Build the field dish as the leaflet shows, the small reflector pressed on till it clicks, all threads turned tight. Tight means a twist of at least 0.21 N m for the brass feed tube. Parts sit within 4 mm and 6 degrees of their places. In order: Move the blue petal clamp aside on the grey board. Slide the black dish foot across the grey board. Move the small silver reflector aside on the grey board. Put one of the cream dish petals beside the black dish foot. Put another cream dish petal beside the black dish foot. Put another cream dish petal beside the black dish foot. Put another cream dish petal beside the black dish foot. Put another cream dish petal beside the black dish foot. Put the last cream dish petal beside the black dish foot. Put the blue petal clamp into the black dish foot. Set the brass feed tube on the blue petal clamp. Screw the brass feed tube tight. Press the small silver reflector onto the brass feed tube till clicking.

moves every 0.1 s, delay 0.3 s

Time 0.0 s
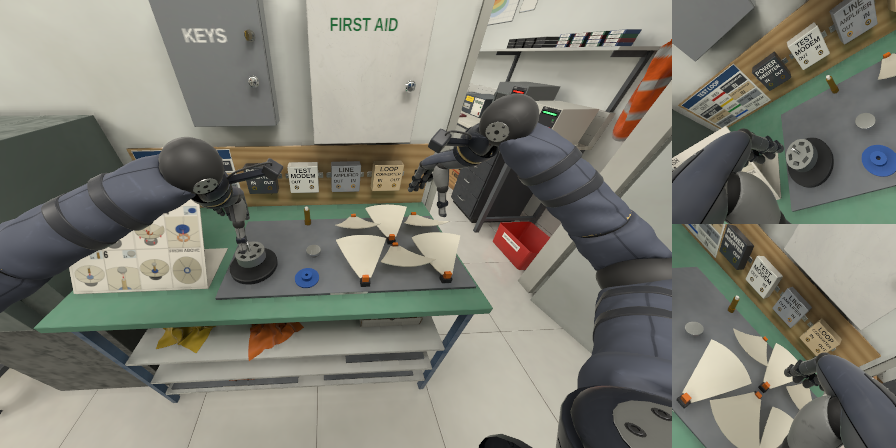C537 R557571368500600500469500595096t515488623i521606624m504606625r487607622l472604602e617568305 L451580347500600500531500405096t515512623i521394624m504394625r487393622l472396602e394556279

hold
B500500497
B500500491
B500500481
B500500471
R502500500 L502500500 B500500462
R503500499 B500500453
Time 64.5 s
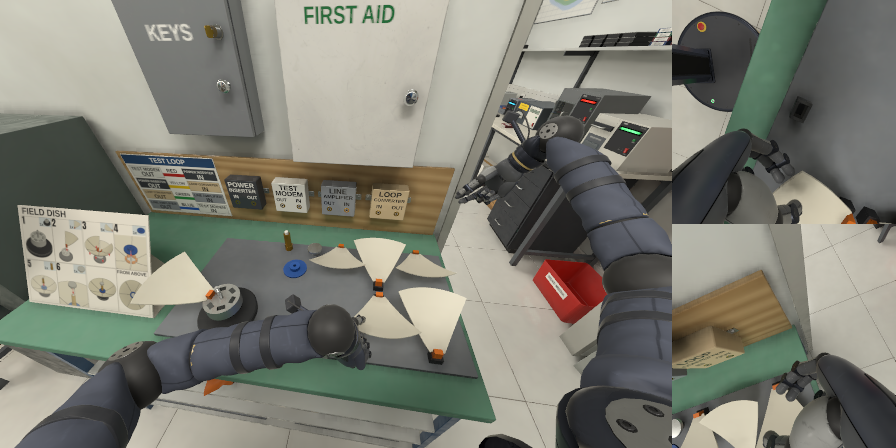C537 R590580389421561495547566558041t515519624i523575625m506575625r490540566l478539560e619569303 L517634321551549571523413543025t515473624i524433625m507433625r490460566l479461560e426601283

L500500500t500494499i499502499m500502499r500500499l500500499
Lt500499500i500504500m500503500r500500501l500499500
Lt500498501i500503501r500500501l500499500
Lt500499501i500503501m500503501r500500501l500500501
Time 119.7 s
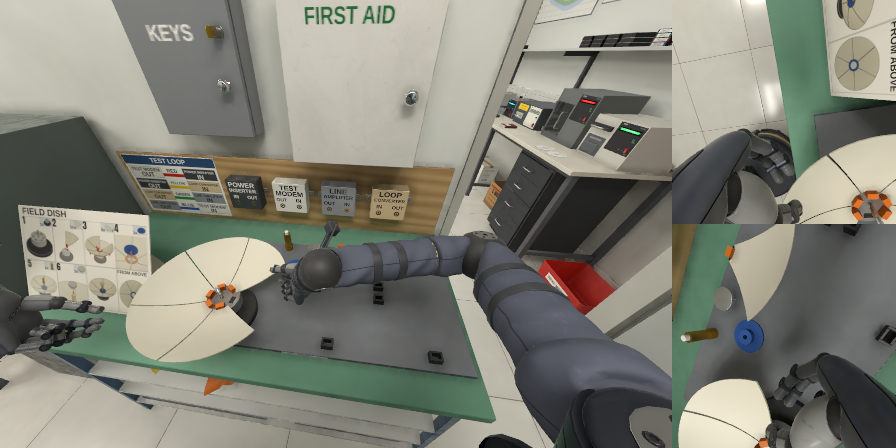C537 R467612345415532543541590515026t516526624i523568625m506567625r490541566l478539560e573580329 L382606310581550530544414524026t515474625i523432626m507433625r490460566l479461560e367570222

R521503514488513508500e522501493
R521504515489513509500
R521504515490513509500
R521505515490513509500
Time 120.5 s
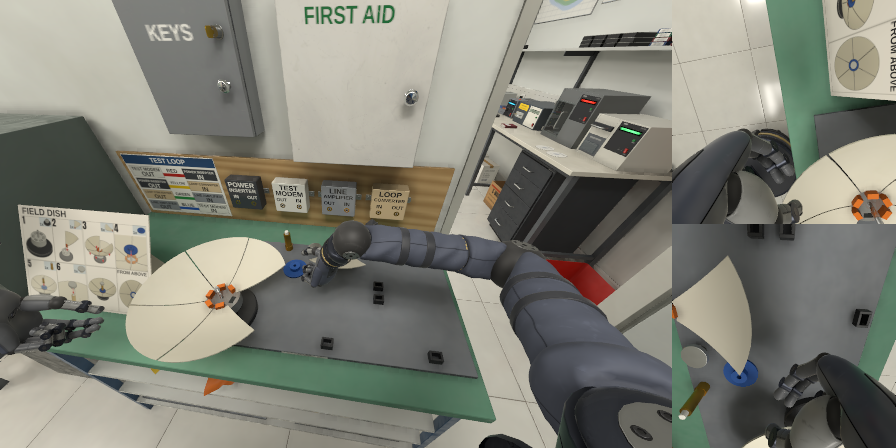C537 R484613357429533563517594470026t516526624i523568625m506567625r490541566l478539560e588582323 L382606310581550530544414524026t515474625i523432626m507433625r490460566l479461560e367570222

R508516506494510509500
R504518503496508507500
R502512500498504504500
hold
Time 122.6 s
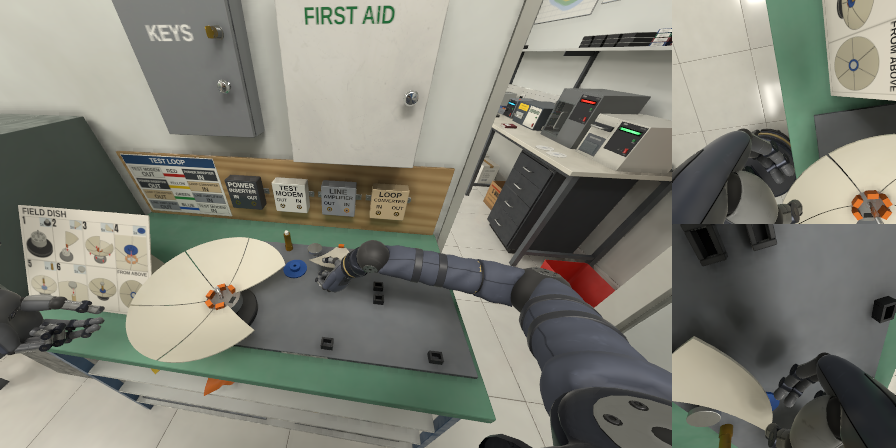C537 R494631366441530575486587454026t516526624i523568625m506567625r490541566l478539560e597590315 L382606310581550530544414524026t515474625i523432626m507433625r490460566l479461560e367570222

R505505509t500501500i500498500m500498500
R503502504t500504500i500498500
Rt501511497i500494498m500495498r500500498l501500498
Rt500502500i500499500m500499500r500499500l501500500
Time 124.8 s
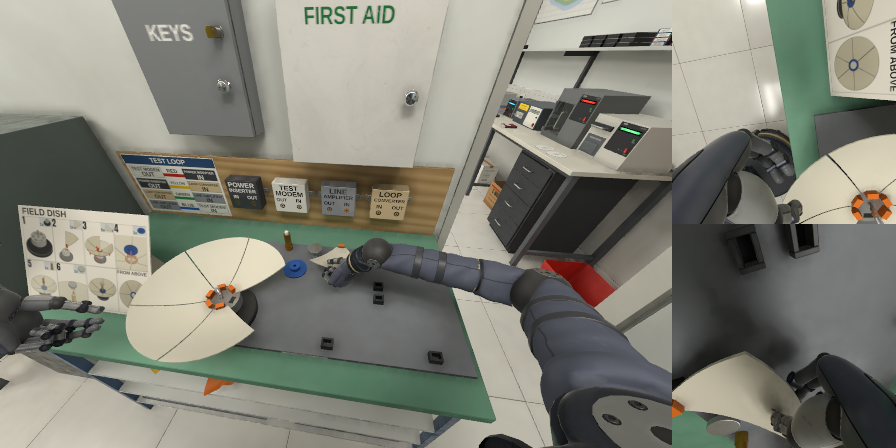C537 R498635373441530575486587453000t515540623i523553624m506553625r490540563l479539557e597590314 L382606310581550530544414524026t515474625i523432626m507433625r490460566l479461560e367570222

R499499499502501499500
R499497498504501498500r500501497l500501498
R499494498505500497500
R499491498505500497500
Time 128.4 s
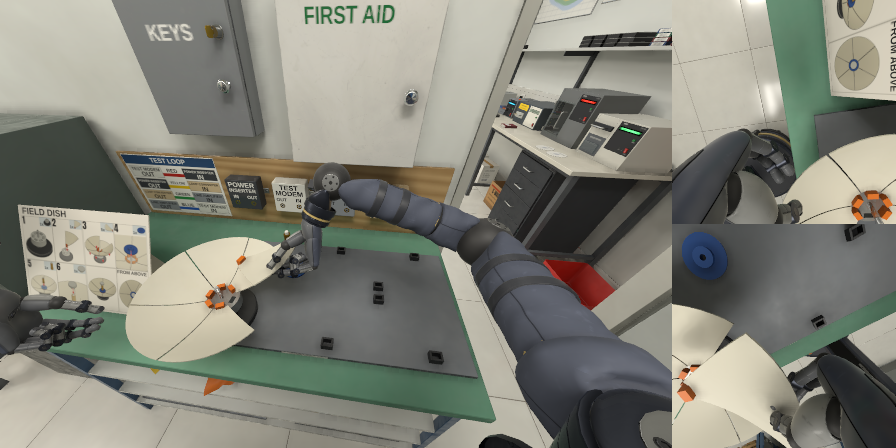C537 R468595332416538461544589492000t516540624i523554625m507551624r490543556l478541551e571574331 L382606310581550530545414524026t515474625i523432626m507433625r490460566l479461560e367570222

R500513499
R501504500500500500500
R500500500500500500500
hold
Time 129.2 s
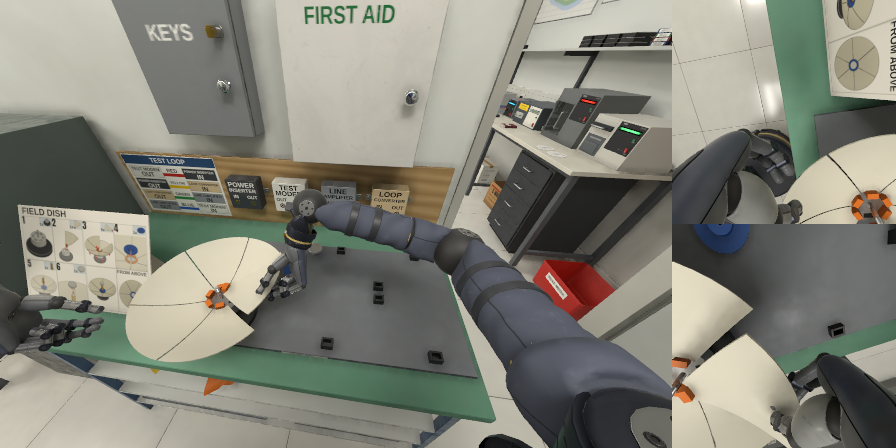C537 R462608328423540449546589500000t516540623i523554625m507551625r490543556l478541551e563579331 L382606310581550530544414524026t515474625i523432626m507433625r490460566l479461560e367570222

R500506500
R500505500
R500504500
R501504500
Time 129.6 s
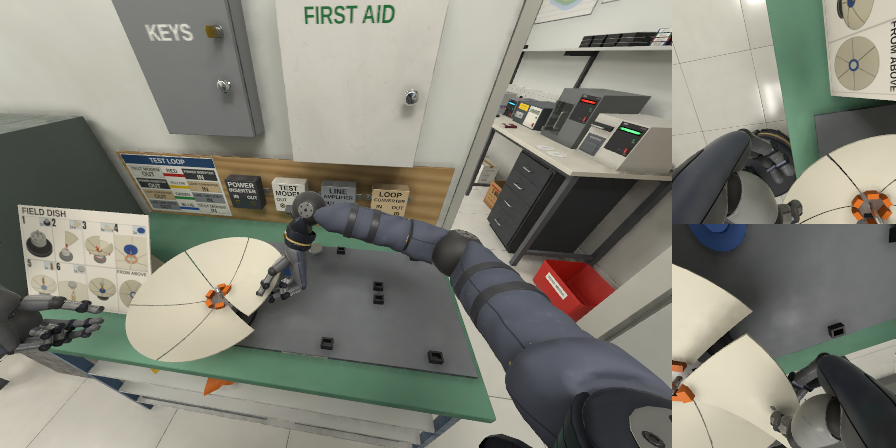C537 R462611328424539448547588498000t516540623i523554625m507551625r490543556l478541551e562580330 L382606310581550530544414524026t515474625i523432626m507433625r490460566l479461560e367570222

R502504500
R502504500
R501504499
R500505499
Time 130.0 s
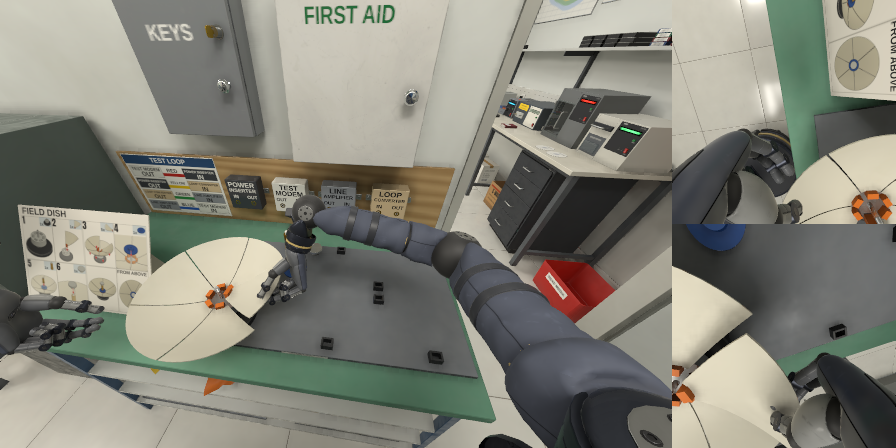C537 R462612328424540448547588498000t516540623i523554625m507551625r490543556l478541551e562581330 L382606310581550530544414524026t515474625i523432626m507433625r490460566l479461560e367570222

R500507500501500501500
R500508500501500502500
R500509500501500502500
R499509500501500502500t497516494m499495498
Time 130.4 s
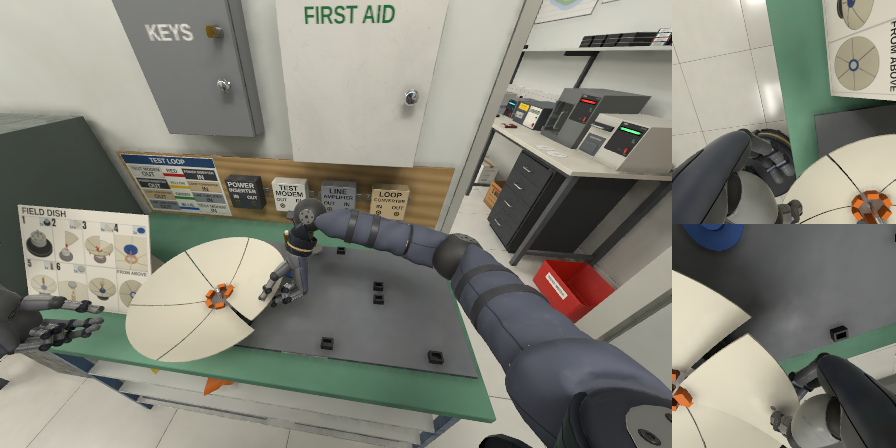C537 R462615328424540448547588498000t516540623i523554625m507551625r490543556l478541551e563582330 L382606310581550530544414524026t515474625i523432626m507433625r490460566l479461560e367570222

R499509500
R499507500
hold
hold
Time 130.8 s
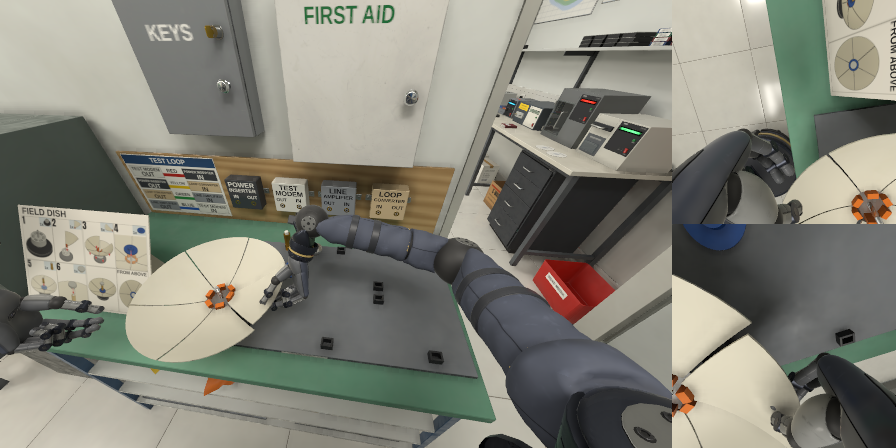C537 R462618328423538449545590500000t515540624i523554625m507551625r490543556l478541551e563584329 L382606310581550530545414524026t515474625i523432626m507433625r490460566l479461560e367570222

hold
Rt499508497i499495498m500497499
Rt499500500i500499500m500499500
Rt500498500i500502500m500502500
Rt500498500i500503500m500503500
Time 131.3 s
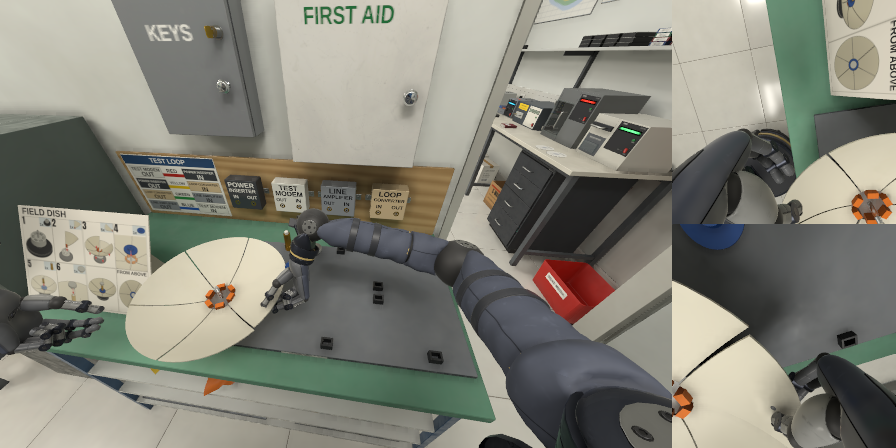C537 R462620328423538449544590500000t515540624i523554625m506552625r490543556l478541551e564585329 L382606310581550530545414524026t515474625i523432626m507433625r490460566l479461560e367570222

Rt500497500i500504500m500504500
Rt500492500i500508500m500510500r500499502l500499501
Rt500490500i500512499m500512500r500496504l501497503
Ri500512499r500499505l500498505
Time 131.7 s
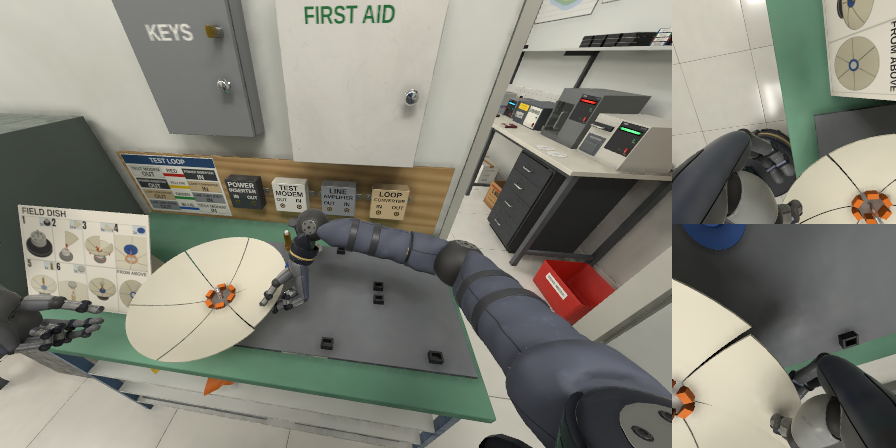C537 R462620328423538449544590500003t515538624i523557625m506554625r490543556l478541551e564585328 L382606310581550530544414524026t515474625i523432626m507433625r490460566l479461560e367570222

Rt500495500i500506500m500505500r500499503l500499503
Ri500500501r500500502l500500502
Ri500497501r500500502l501500502
Rr500500502
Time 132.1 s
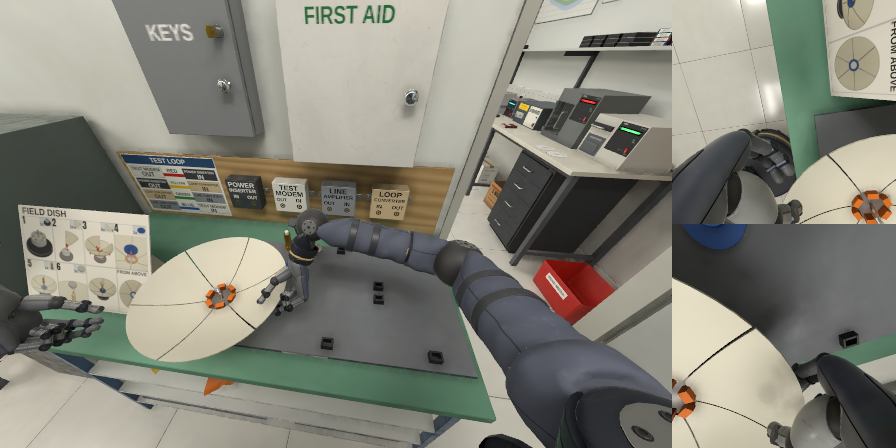C537 R462620328423538449544590500025t515528624i523570625m506566625r490541560l478539555e564585329 L382606310581550530544414524026t515474625i523432626m507433625r490460566l479461560e367570222

Rr500500502
Rr500500502l500500502
Rr500500502
R505498498498500500500r500500502l500500502 L507490502t500508500i500493500m500492500
R514495493494501499500 L519471506
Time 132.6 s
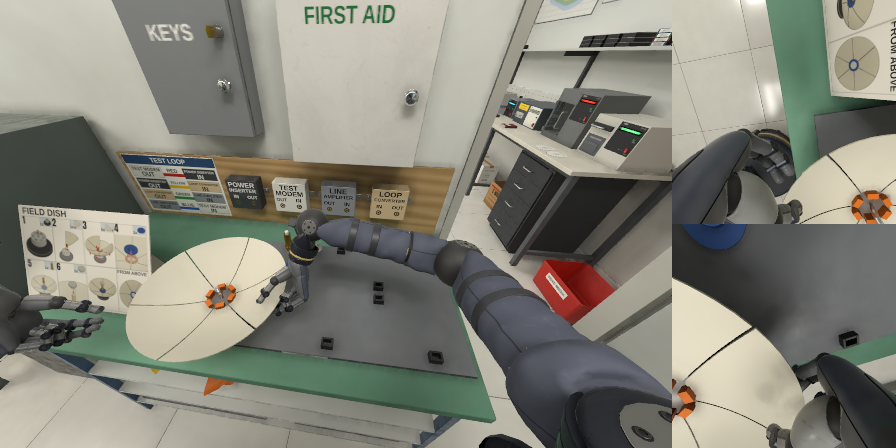C537 R462620328423538449544590500026t515527624i523567626m506567625r490541563l479539557e564585329 L382606310581550530544414524026t515474625i523432626m507433625r490460566l479461560e367570222

R523492488490502498500 L529462509
R528488485488503498500 L535466510
R524479487490502498500 L529477508
R514467492e511486502 L514490504
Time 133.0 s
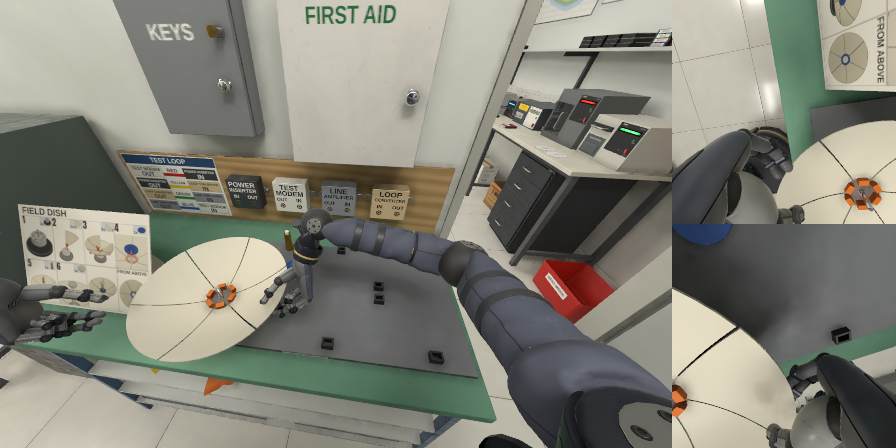C537 R466619326423536448545589494026t515527624i523567626m506567625r490541565l479539559e567585328 L387598312581550531544414524039t515480625i523426626m507426625r490460566l479461560e367569224

R504457497t500492500i500508499m500508500e503478506 L502498501
R500452498
R499451500499500500500i500506500
R500454500 L500500500
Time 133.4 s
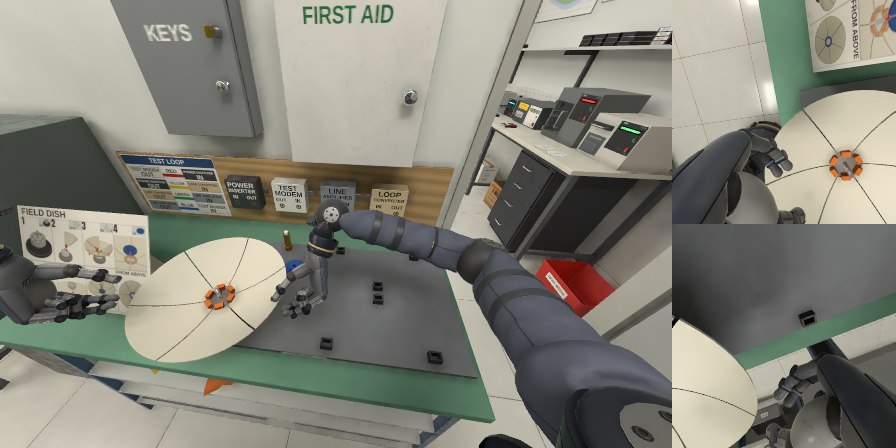C537 R474608322422532446547587483026t515526624i523568626m506568625r490541565l479539560e574583327 L396590315581551530545414524041t515481625i523425626m507425625r490460566l479461560e367568229

R501467500
R500485500
hold
hold
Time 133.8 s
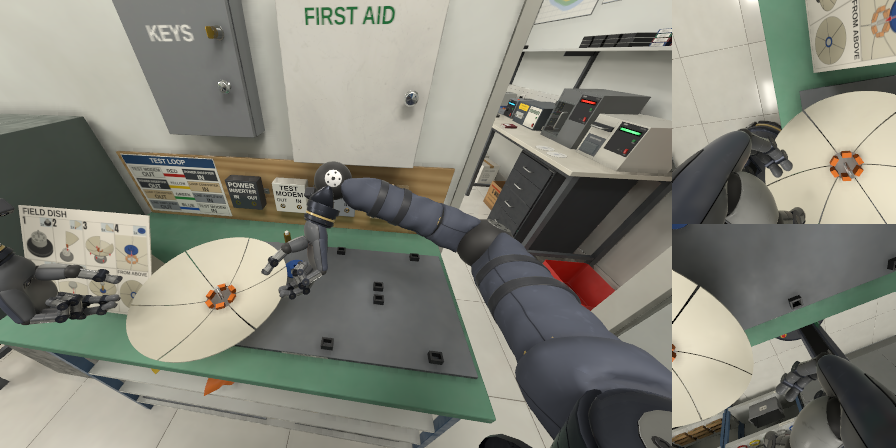C537 R474588321422532446547586483041t514519624i523575625m506575625r490541565l479539560e573574330 L396591315581550530544414524041t515481625i523425626m507425625r490460566l479461560e367568229

hold
B500500503
B500500511
B500500523
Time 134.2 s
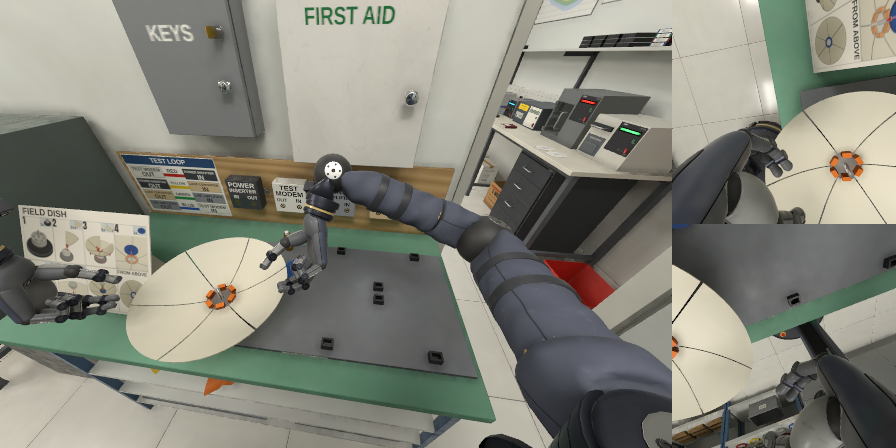C537 R474586321422532446547586482041t514519624i523575626m506575625r490541565l479539560e572572331 L396591315581550530544414524041t515481625i523425626m507425625r490460566l479461560e368568229

B500500535
L498500498 B500500545
B500500555
R499499499 B500500563
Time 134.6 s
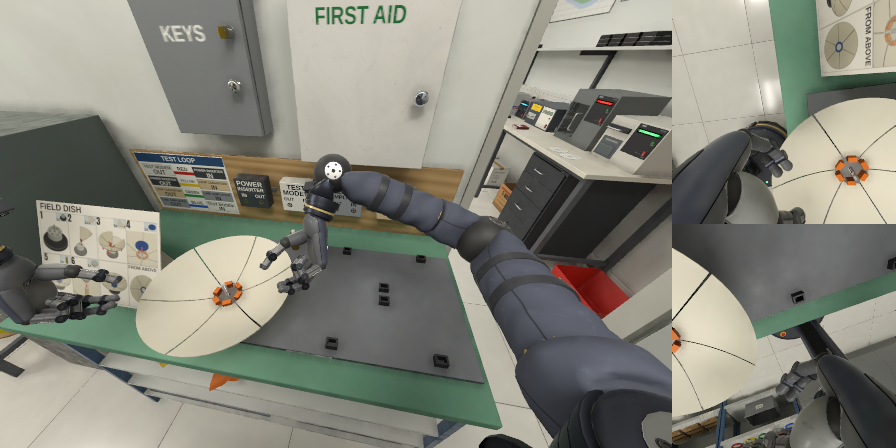C537 R474586321422531446547586482041t514519624i523575626m506575625r490541565l479539560e573572330 L396590315581550530545414524041t515481625i523425626m507425625r490460566l479461560e367568231

B500500569
R499500499 L499500499 B500500574
B500500577
L500500499500499500500 B500500579
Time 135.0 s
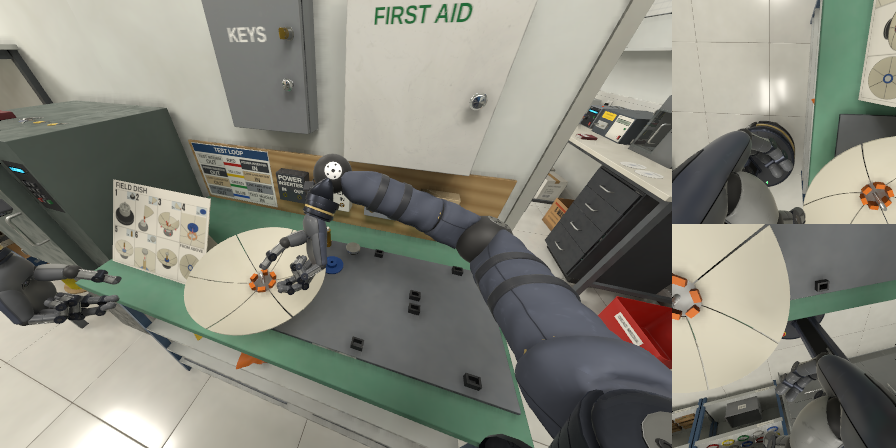C537 R474586321422531446547586482041t514519624i523575626m506575625r490541565l479539560e575572329 L396591314581550530545414524041t515481625i523425626m507425625r490460566l479461560e368568232

B500500578
B500500575
B500500571
B500500565
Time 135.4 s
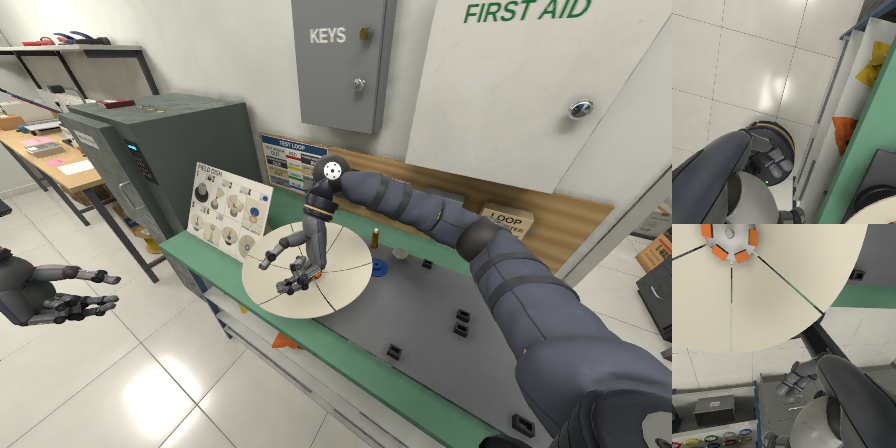C537 R474586321422531446547586482041t514519624i523575626m506575625r490541565l479539560e572572331 L396591314581550531544414524041t515481625i523425626m507425625r490460566l479461560e368568228

B500500557
B500500548
L501499501 B500500538
R502500501 B500500526
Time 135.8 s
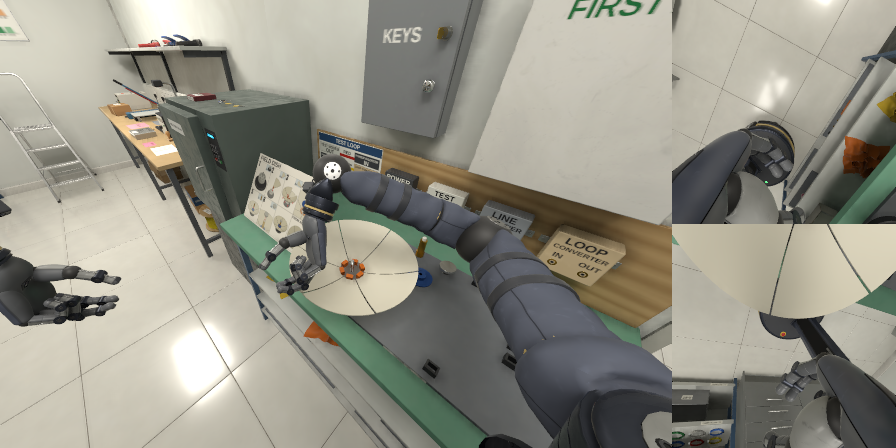C537 R474586321422532446547586482041t514519624i523575626m506575625r490541565l479539560e574572330 L396591314581550531544414524041t515481625i523425626m507425625r490460566l479461560e368568232

B500500514
R502500501 L502500502500501500500
hold
hold
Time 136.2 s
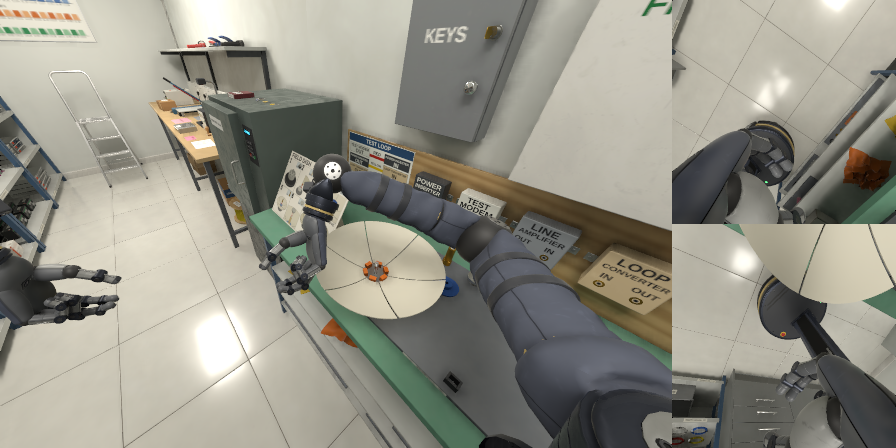C537 R474586322422532446547586483041t514519624i523575626m506575625r490541565l479539560e573572331 L396591314581550531544414524041t515481625i523425626m507425625r490460566l479461560e368568230

hold
R500499499 L500500499
hold
hold
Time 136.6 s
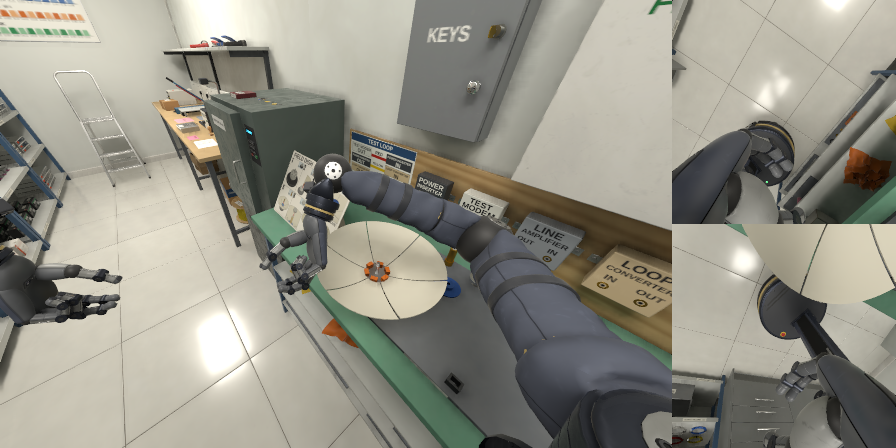C537 R474586321422531446547586482041t514519624i523575626m506575625r490541565l479539560e572572331 L396591315581550530544414524041t515481625i523425626m507425625r490460566l479461560e367569229

hold
hold
R500499499499501501500
R499498498497501503500
R499497498495502505500
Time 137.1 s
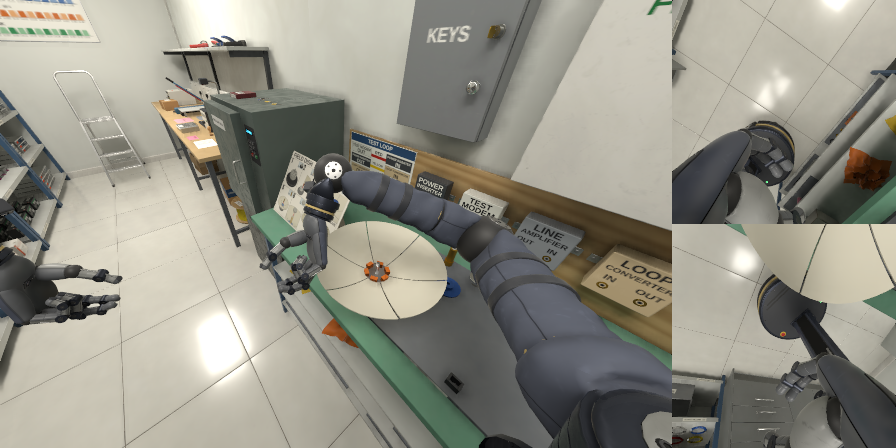C537 R474586321422531446547586482041t514519624i523575626m506575625r490541565l479539560e572572331 L396591315581550530544414524041t515481625i523425626m507425625r490460566l479461560e367569229

R500496498493504508500
R500494498490506510500
R501491499488507512500
R502488500486508513500
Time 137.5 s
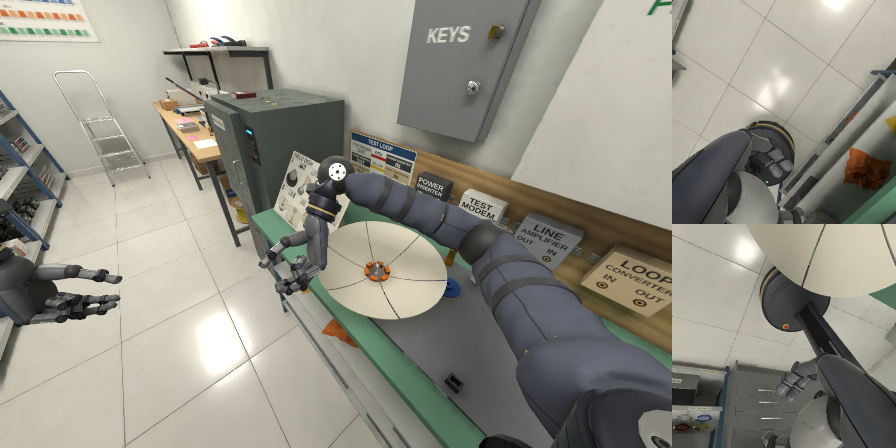C537 R473585321420526446543587478041t514519624i523575626m506575625r490541565l479539560e573574330 L396591315581550530544414524041t515481625i523425626m507425625r490460566l479461560e368569229

R504486503485510515500
R507485506484512516500e522525483
R511483511482514516500e524526480
R515482516481517517500
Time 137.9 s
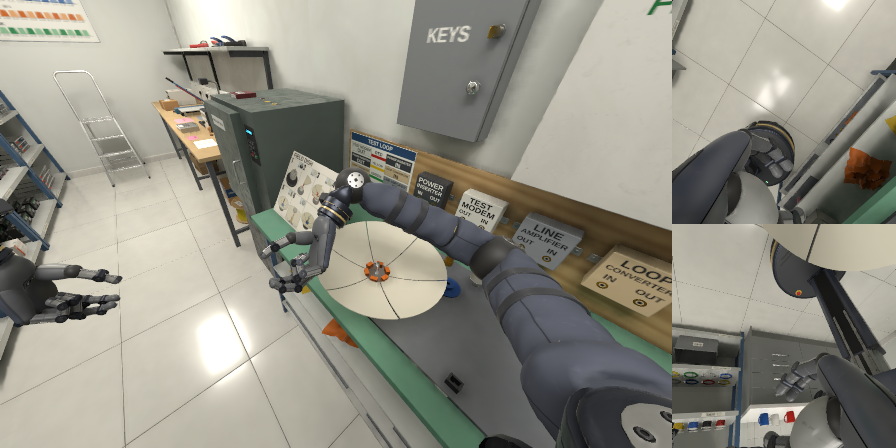C537 R473579321411499454522587456041t514519624i523575626m506575625r490541565l479539560e580581327 L396591315581550530544414524041t515481625i523425626m507425625r490460566l479461560e368569229

R520482520480519517500
R525483524480520516500
R530484529479521515500
R534485534477522514500
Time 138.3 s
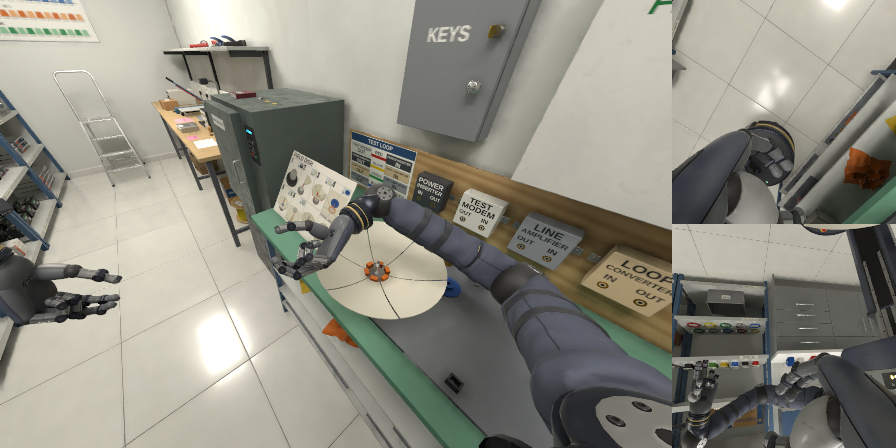C537 R478570327407468480489573433041t514519624i523575626m506575625r490541565l479539560e590590319 L396590315581550530544414524041t515481625i523425626m507425625r490460566l479461560e368568229

R540486537474523514500
R546488540471523513500
R551490542468522513500e525506466
R556492543465521515500
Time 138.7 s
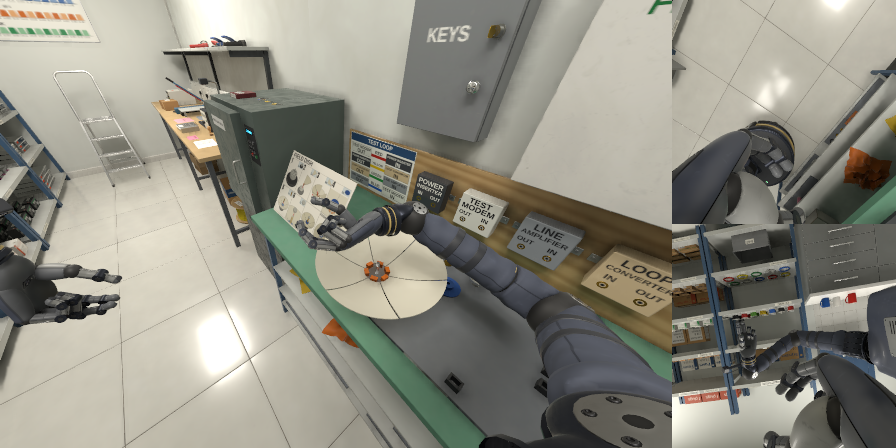C537 R490563340415451517457547423041t514519624i523575626m506575625r490541565l479539560e603596306 L396590315581550530544414524041t515481625i523425626m507425625r490460566l479461560e367568229

R560494543462520517500
R563497540460518518500
R563500535460516520500
R562502529462514522500
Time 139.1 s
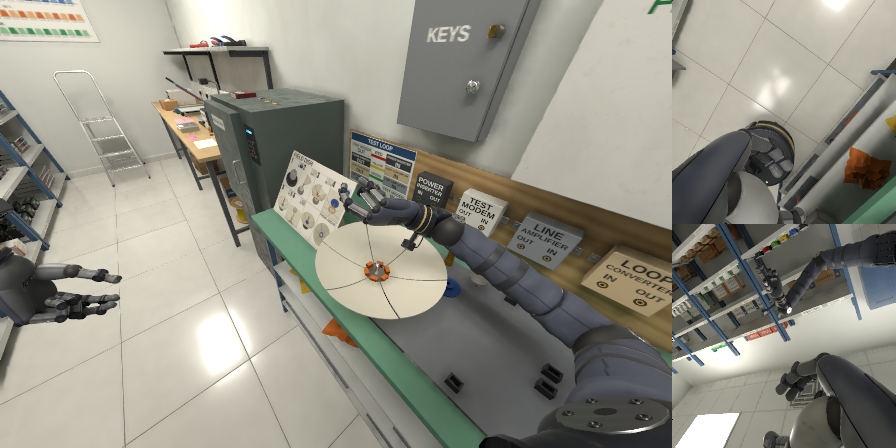C537 R512559360438457565428500431041t514519624i523575626m506575625r490541565l479539560e615598292 L396590315581550530544414524041t515481625i523425626m507425625r490460566l479461560e367569229

R559504524464513523500
R554505519465512522500
R549506513468511522500
R542506508471510521500
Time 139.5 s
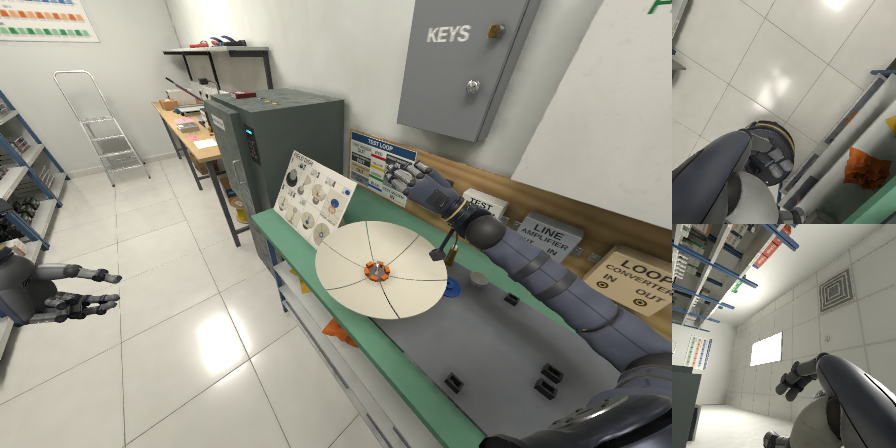C537 R543560378466496594425441470041t514519624i523575626m506575625r490541565l479539560e624594280 L396590315581550530544414524041t515481625i523425626m507425625r490460566l479461560e367568229

R536506505473509520500
R530505502475507519500
R524505500477506518500
R518505498480506516500
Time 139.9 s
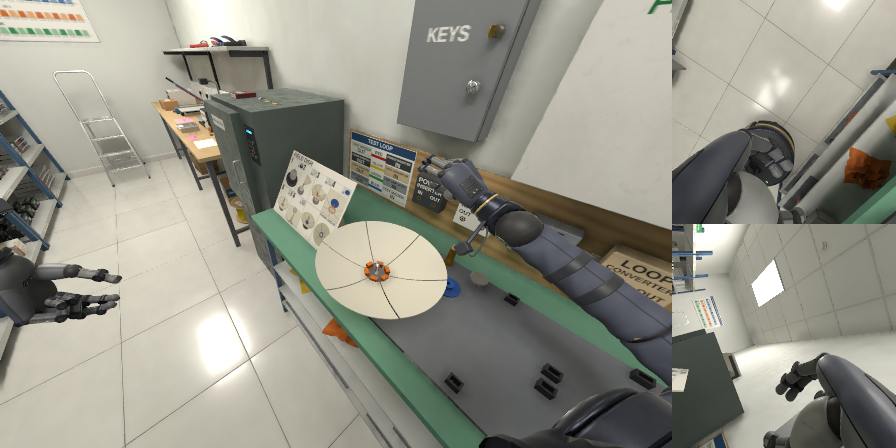C537 R563564384476532592446417514041t514519624i523575626m506575625r490541565l479539560e629589272 L396590315581550530544414524041t515481625i523425626m507425625r490460566l479461560e367568229

R514504497483506513500
R511503497485504512500
R508502497487503510500
R505502498490503508500e502493498
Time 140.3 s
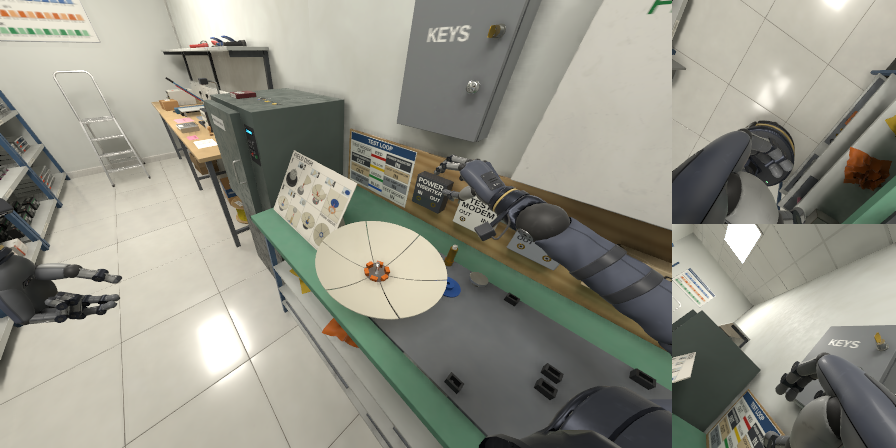C537 R573568383472554580470416546041t514519624i523575626m506575625r490541565l479539560e633582267 L396590315581550530544414524041t515481625i523425626m507425625r490460566l479461560e367568229

R503502498492502506500
R502501498495501503500
R501500499498501502500
hold
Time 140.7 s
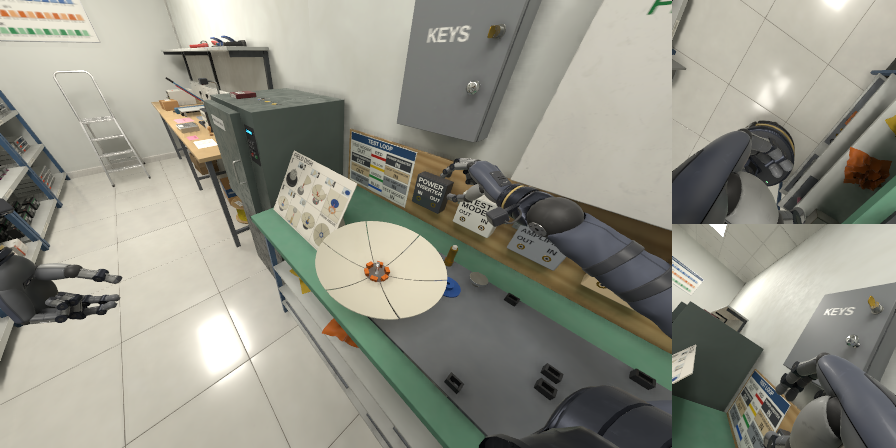C537 R576569381467563571484423561041t514519624i523575626m506575625r490541565l479539560e634579266 L396591315581550530544414524041t515481625i523425626m507425625r490460566l479461560e367569229

R500500500500500500500
hold
hold
R494502504498500499500t501495500i500505500m500505500 L510489502503499499500
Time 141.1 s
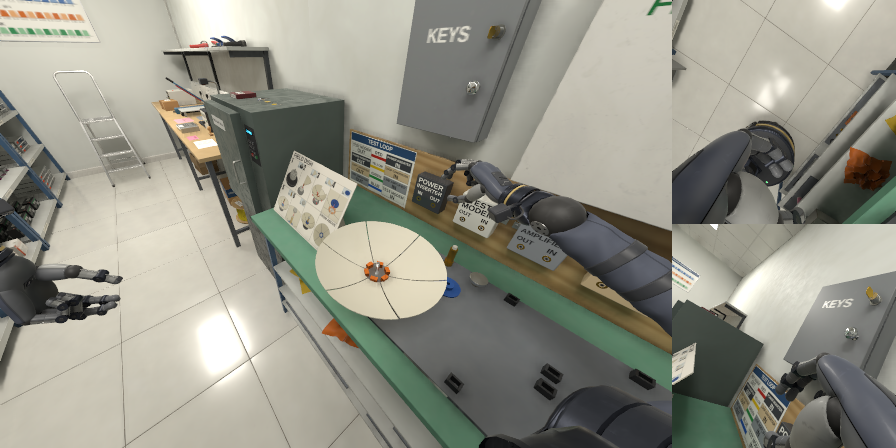C537 R576570381466564569486425564041t514519624i523575626m506575625r490541565l479539560e634579265 L396591315581550530544414524041t515481625i523425626m507425625r490460566l479461560e367569229

R489507509495499498500 L522480506506497498500
R490521510491498495500 L534487510507497497500
R493535509487498493500 L543499513507497496500
R499540504485498492500 L547506514507497496500
R506540498484498492500 L547508513507497497500
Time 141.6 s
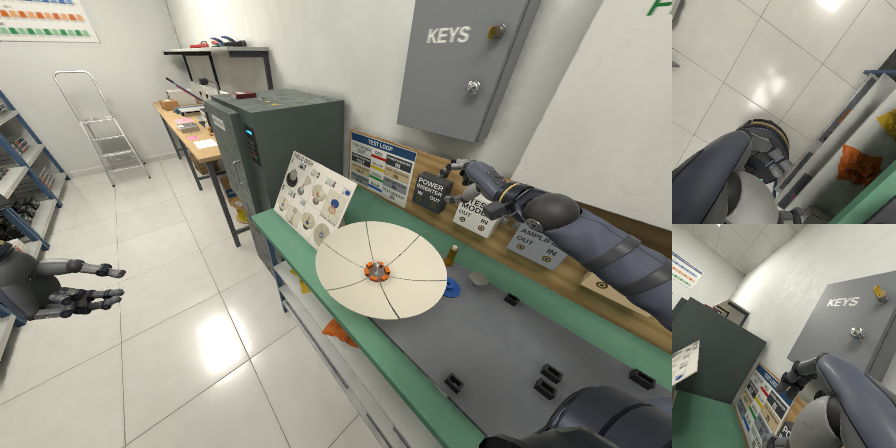C537 R573571383467567566485427567048t515515624i523579626m506579625r490541565l479539560e634576269 L400586316581548534543412521041t515481625i523425626m507425625r490460566l479461560e368568229

R513538491484498492500 L547509512507496497500
R518536488484498492500 L546509512508496497500
R521536486484497491500 L543508512508497497500
R523535484485497491500 L537506511507497498500
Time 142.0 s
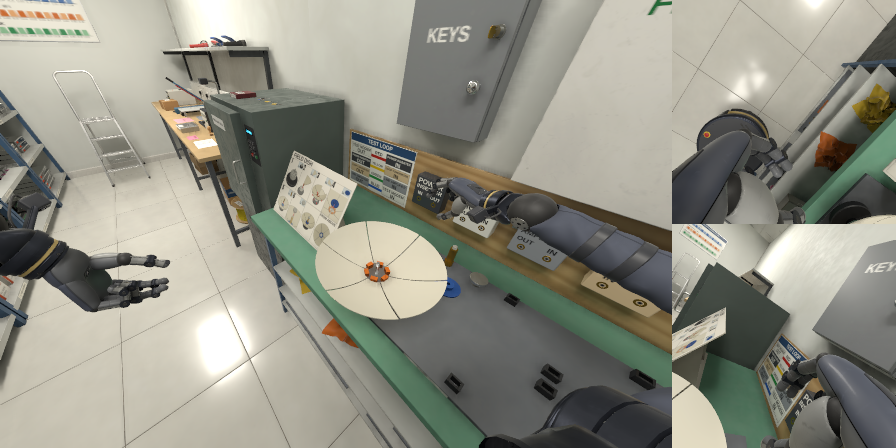C537 R573588384474583549475445580051t515514624i523580625m506580625r490541565l479539560e635568273 L420587322581540542538408513041t515481625i523425626m507425625r490460566l479461560e369572233

R524535483485498491500 L522504506504498499500
R524536483485498491500
R523539483485498491500
R520541484487498492500
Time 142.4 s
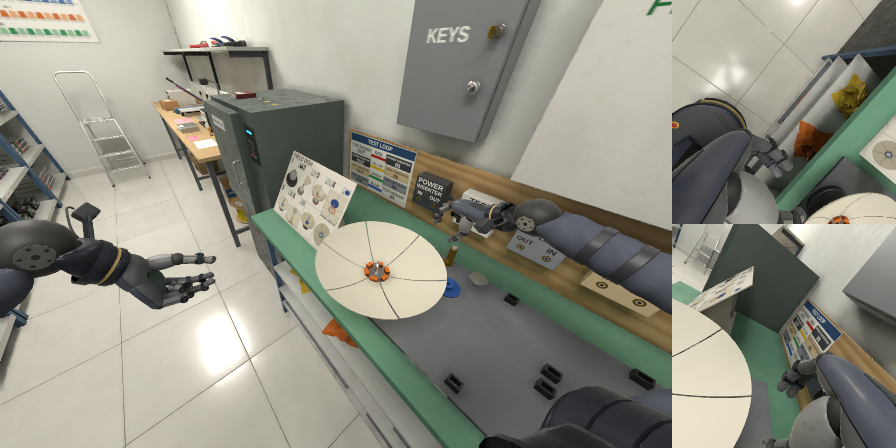C537 R582604377484595528466468589051t515514624i523580625m506580625r490541565l479539560e635569271 L438590328580532551534406505041t515481625i523425626m507425625r490460566l479461560e371577239

R515542487490498494500
R509542490493499496500
R503537494
R498529497499500499500 L500500500
